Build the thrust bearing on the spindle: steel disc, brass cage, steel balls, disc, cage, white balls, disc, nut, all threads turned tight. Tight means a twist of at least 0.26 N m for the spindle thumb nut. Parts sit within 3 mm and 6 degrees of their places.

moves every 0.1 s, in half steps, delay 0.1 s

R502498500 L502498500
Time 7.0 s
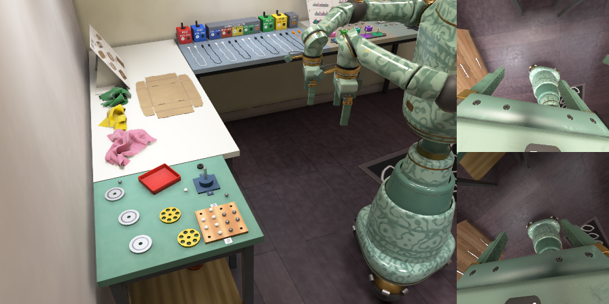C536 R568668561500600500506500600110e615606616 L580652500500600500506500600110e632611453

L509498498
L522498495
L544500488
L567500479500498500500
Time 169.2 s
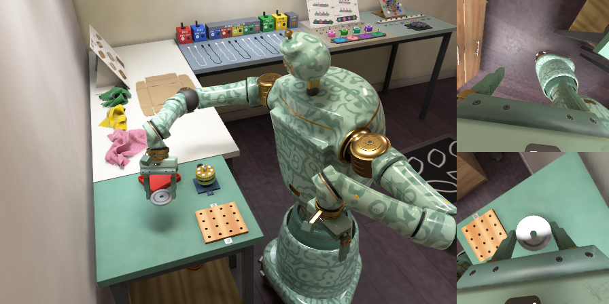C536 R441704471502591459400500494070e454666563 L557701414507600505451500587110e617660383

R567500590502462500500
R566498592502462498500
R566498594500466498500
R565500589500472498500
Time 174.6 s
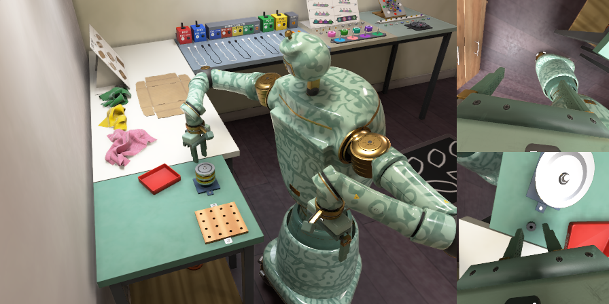C536 R462721538502600499442500419040e471668611 L557701414507600504451500587110e617660383

R498520512
R499508506
hold
hold
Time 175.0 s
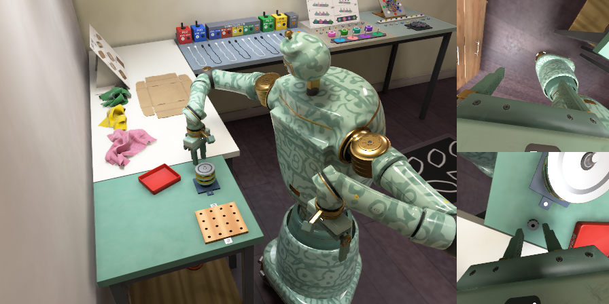C536 R462724540501600500444501417040e472668612 L557701414507600504451500587110e617660383

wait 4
R502510498
R502522498500500502500
R500530498
R500530500
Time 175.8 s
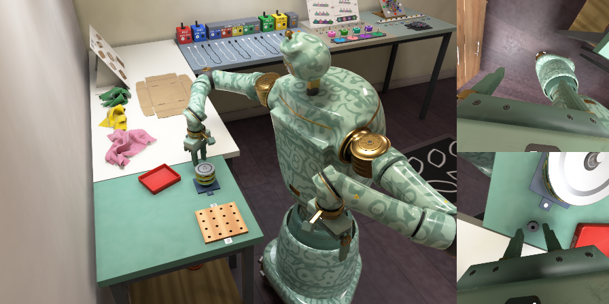C536 R462727540500600500444500417040e472670611 L557701414507600504451500587110e617660383

R500524500
R502514500
hold
hold
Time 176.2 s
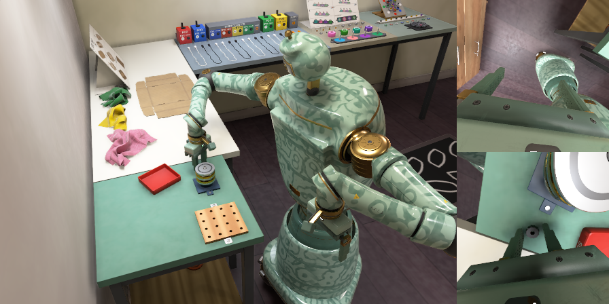C536 R462732540500600500444500417040e472671611 L557701414507600504451500587110e617660383

R500500500500500500481
hold
hold
hold
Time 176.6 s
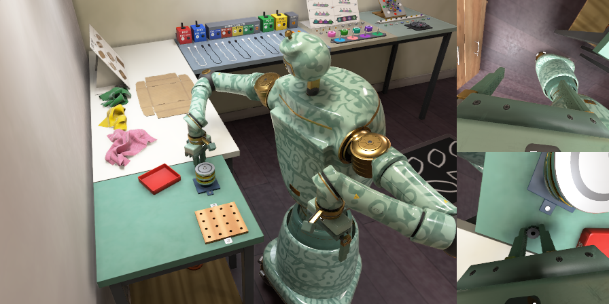C536 R462732540500600500444500417026e472671611 L557701414507600504451500587110e617660383

hold
R500498502500500500492
hold
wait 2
R502486498
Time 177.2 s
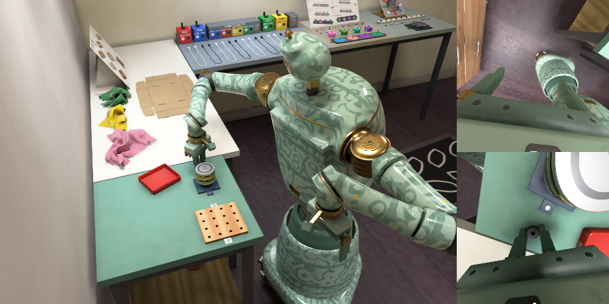C536 R462732540500600500444500417026e472671611 L557701414507600504451500587110e617660383

R502474498500496500500
R503466496500486500500
R503466494500474500500
R501466492500466500500
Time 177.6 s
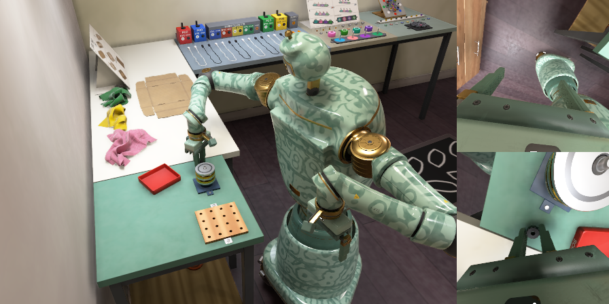C536 R462727539500600500450500414026e472670611 L557701414507600504451500587110e617660383

R504468491500464500500
R504470491500464500500
R503472493500462500500
R501472492500462500500
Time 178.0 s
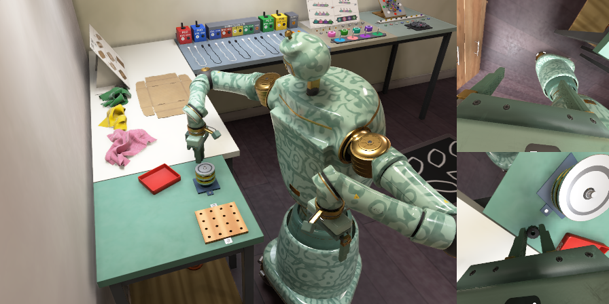C536 R463720537500600500474500404026e470668610 L557701414507600504451500587110e617660383

R503472493500462500500
R503474493500464500500
R504476491500464500500
R504476491500462500500
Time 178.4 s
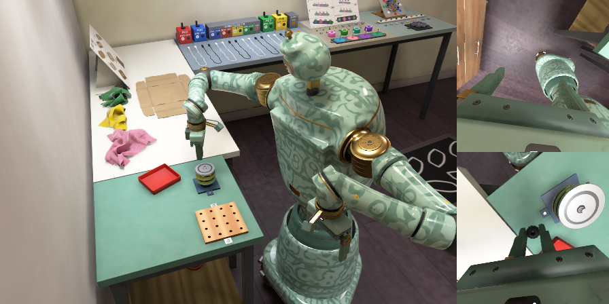C536 R463714535499600500504500400026e468667607 L557701414507600504451500587110e617660383

R504476491500462500500
R504476489500464500500
R505476487500464500500
R505478485500462500500e488488479
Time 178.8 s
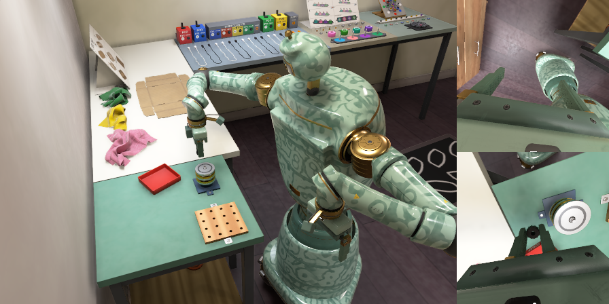C536 R464710533499600500528500404026e467666605 L557701414507600504451500587110e617660383

R505480483500462500500
R506482479500464500500
R507484475500464500500
R507490471500464500500
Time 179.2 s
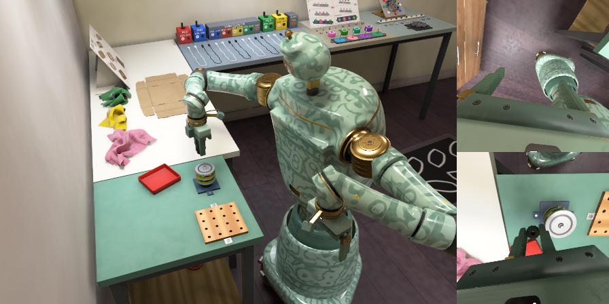C536 R465706529499600500553500415026e464665601 L557701414507600504451500587110e617660383

R510496467500466500500
R511500465500474500500
R510500467500484500500
R509502473498492500500
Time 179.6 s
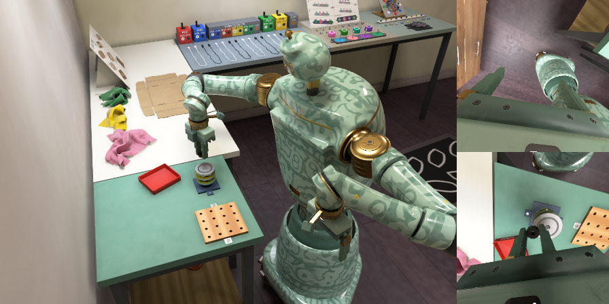C536 R467705521500600500571500429026e459666592 L557701414507600504451500587110e617660383

R506504481
R504504491
hold
hold
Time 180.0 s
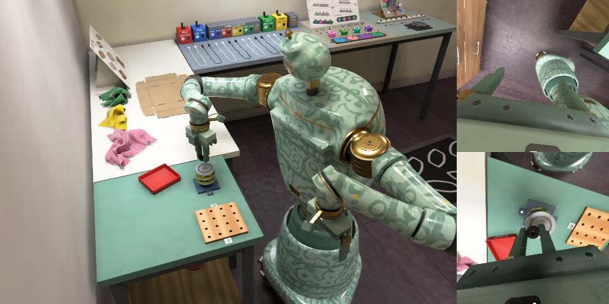C536 R468706519500600499572500430026e459667589 L557701414507600504451500587110e617660383

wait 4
R503504493502500500500
R505508483
R506512479
R505514483500498500500
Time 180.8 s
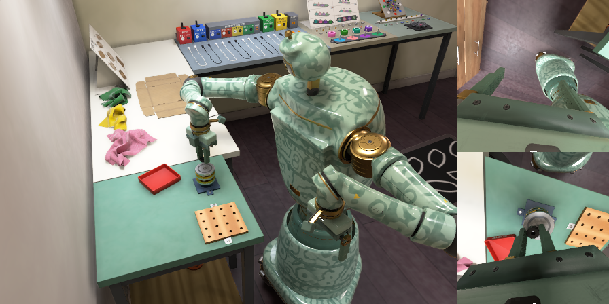C536 R468707517500600500571500430026e458667587 L557701414507600504451500587110e617660383

R504514491
R503512496
R502508498
R502506500
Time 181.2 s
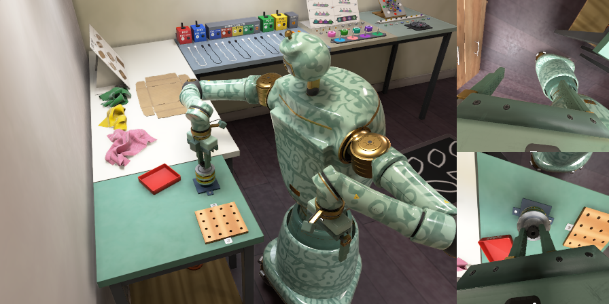C536 R469710515500600500572500431026e457669584 L557701414507600504451500587110e617660383

hold
hold
R500500500500502500507
R500500500500516500500
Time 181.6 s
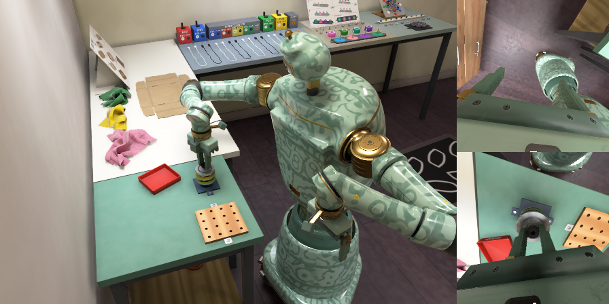C536 R469710514500600500572500431025e457670584 L557701414507600504451500587110e617660383

R500502500500534500500
R500502502500558500500
R500502502500580500500
R500502502502600500500
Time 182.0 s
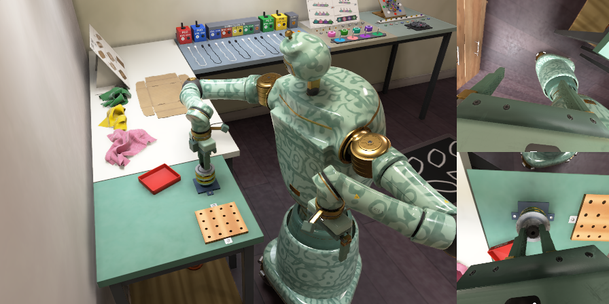C536 R469710514500600500548500412026e457668585 L557701414507600504451500587110e617660383

R500502502502610500500
R500502502500616502500
R500502502500616502500
R500502502502616500500
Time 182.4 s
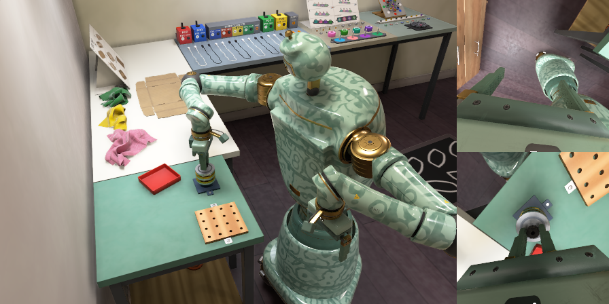C536 R469711514499600500461499408026e457660586 L557701414507600504451500587110e617660383

R500502502502616500500
R500502502500616500500
R500502502500616500500
R499502504500616500500
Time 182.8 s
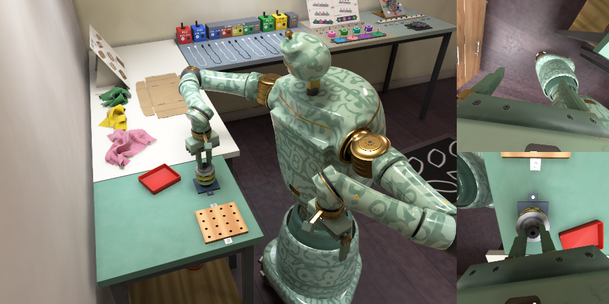C536 R469711514500600500406500467026e457655586 L557701414507600504451500587110e617660383

R501502504500614500500
R501502504500614500500
R502502502502616500500
R502502502502616500500
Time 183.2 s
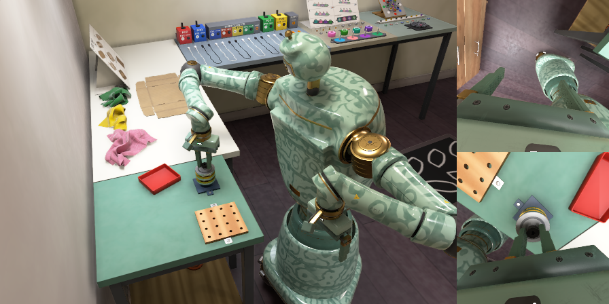C536 R469711514500600500407500538026e458651586 L557701414507600504451500587110e617660383

R502502502500616500500
R502502502500616500500
R502502502500614500500
R502502502500604500500
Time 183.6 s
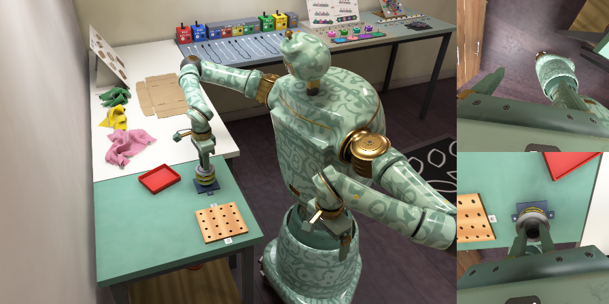C536 R469711514499600500466500594026e458645585 L557701414507600504451500587110e617660383

R502502502500590500500
R502502502500566500500
R502502502500544500500
R502502502500522500500
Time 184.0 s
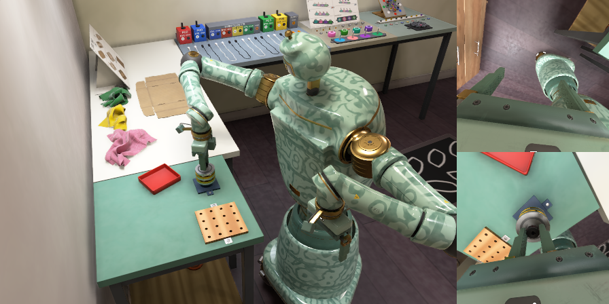C536 R469711514499600500523500597026e459641585 L557701414507600504451500587110e617660383

hold
hold
R500500500500500500500
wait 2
L500500500
R500500502500498500510
R502500502500486500509
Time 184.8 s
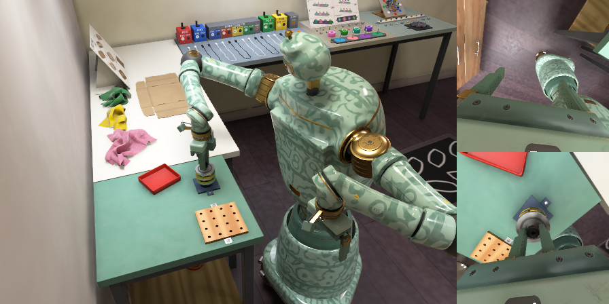C536 R469711514500600500530500595026e459640585 L557701414507600504451500587110e617660383

R502502502500472500500
R502500500500448500500
R502500500500424500500
R500500500500406500500
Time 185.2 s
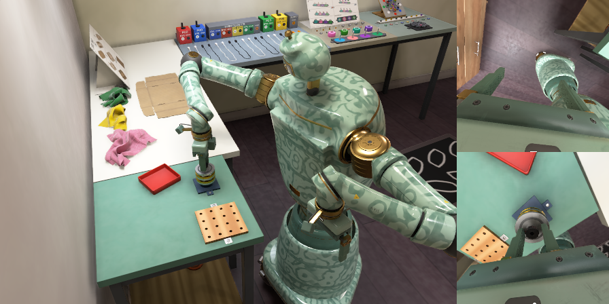C536 R469711514500600500502500600035e459643585 L557701414507600504451500587110e617660383

R500500500500394500500
R500498500502388500500
R502498500502388500500
R502500500500388498500
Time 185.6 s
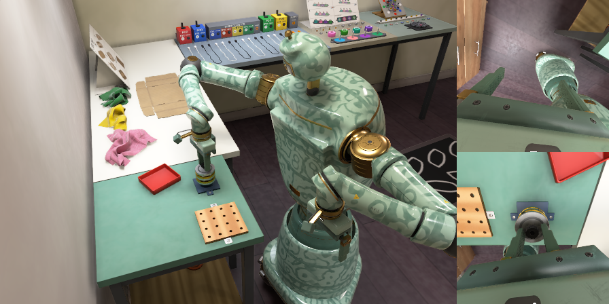C536 R469711514499600500440500580035e458646585 L556701414507600504451500587110e617660383

R500500502500388498500
R500500500500388500500
R502500500500388500500
R502500500500386500500
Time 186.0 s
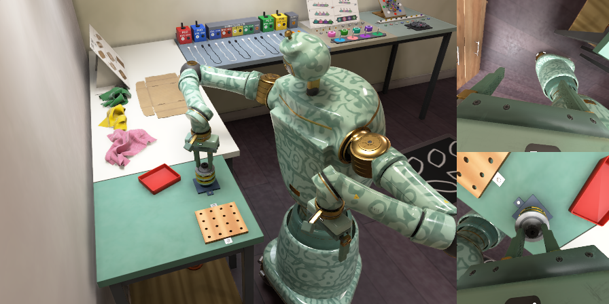C536 R469711514500600500400500502035e457653586 L556701414507600504451500587110e617660383

R500498500500386500500
R500498500500388500500
R500500500500388500500
R502500500500388500500
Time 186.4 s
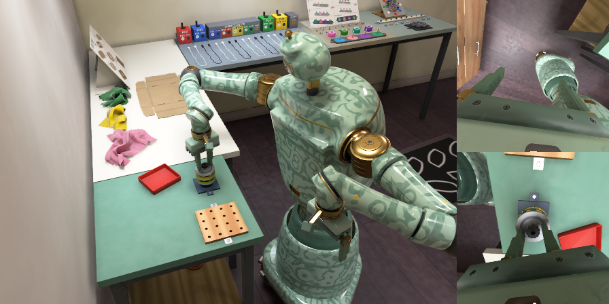C536 R469711514500600500423500436035e457657586 L556701414507600504451500587110e617660383

R502500500500388500500
R502500500500388500500
R500500500500386500500
R500500500500386500500
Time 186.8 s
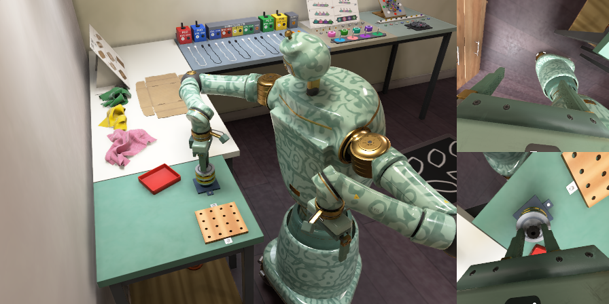C536 R469711514500600500494500400035e457662586 L557701414507600504451500587110e617660383

R500500500500388500500
R502500502500388500500
R502498502502386500500e501534494
R500498500502386500500
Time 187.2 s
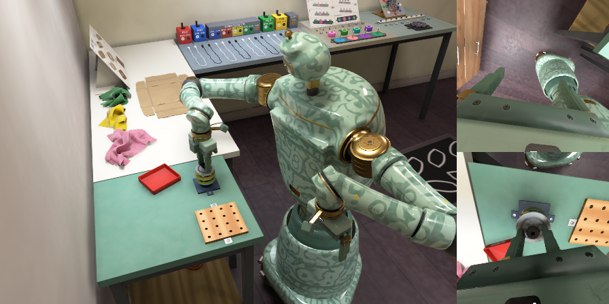C536 R469711514500600500568500427035e457667585 L557701414507600504451500587110e617660383

R500500500500388498500
R500500500500398498500
R502500500500410500500
R502500500500430500500
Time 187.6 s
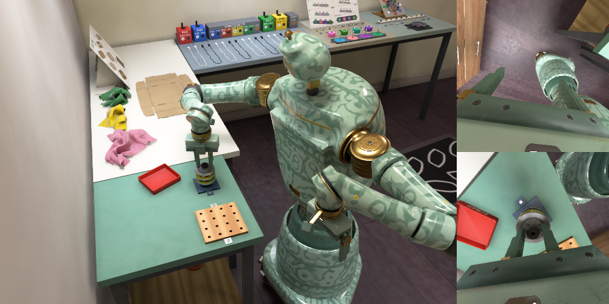C536 R469711515500600500600500498035e458674584 L556701414507600504451500587110e617660383

R502500500500452500500
R500498500500476500500
R500498500500492500500
R500500500500498500500
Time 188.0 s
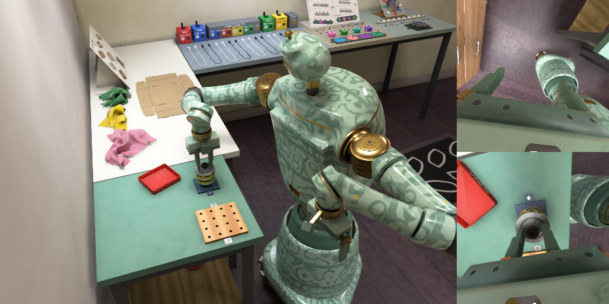C536 R469711514500600500594500535035e458677583 L557701414507600504451500587110e617660383

hold
hold
R502496500500516500489
R502494500500534500500
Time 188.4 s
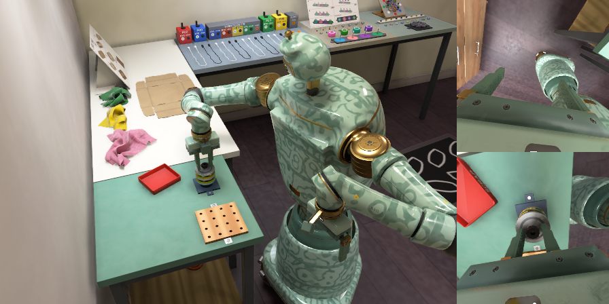C536 R469711514500600500593500536035e458677583 L556701414507600504451500587110e617660383

R500494500500558500500
R502494500500580500497e497480504
R502494502500598500500
R502494502500608500500
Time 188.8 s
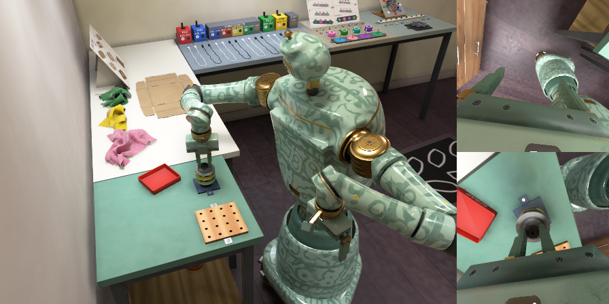C536 R469711514500600500599500489026e458673584 L556701414507600504451500587110e617660383

R502496500500614502500
R500496500500614502500
R500496502500614500500
R500496502500614500500
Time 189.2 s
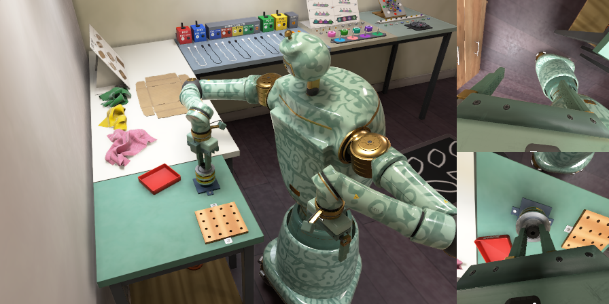C536 R469711514500600500568500427025e457667585 L556701414507600504451500587110e617660383

R500496502502614500500
R500494502502608500500
R500494502500582502500
R500494502500556502500
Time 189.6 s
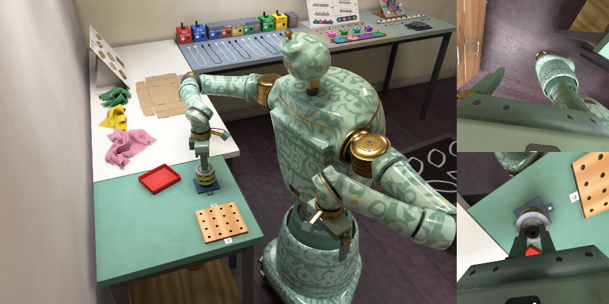C536 R469711514500600500486500401025e457660586 L556701414508600504451500587110e617660383

R500494502500540500500
R500494502502536500500
R500494502502536500500
R500496502500542500500
